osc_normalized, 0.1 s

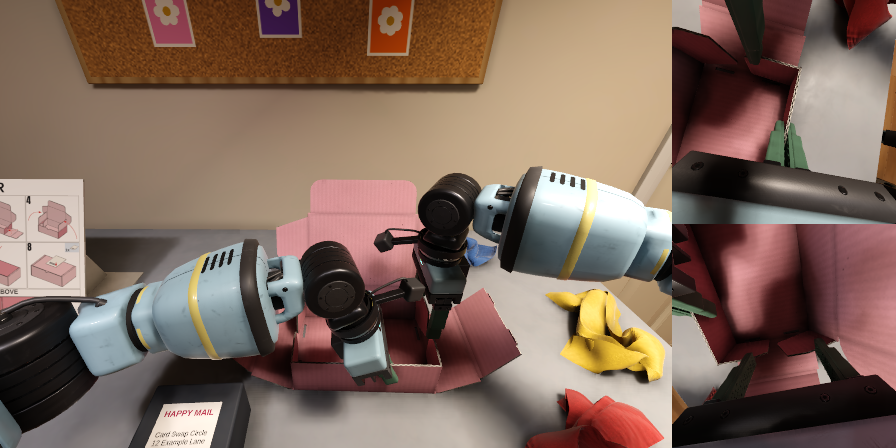R 580 -157 87, 2 -1 -100, 100 0 2, 82. L 485 -80 53, -1 -42 -91, -100 1 0, 3. Base. Head 0 32. Camera 219 0 481, 85 0 -52, 0 -100 0

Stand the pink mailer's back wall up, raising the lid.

[-0.021, 0.001, -0.018, 0.000, 0.002, -0.007, -0.42, 0.002, 0.001, -0.001, 0.000, 0.000, 0.000, 0.99, 0.000, 0.000, 0.000, 0.000, 0.000]
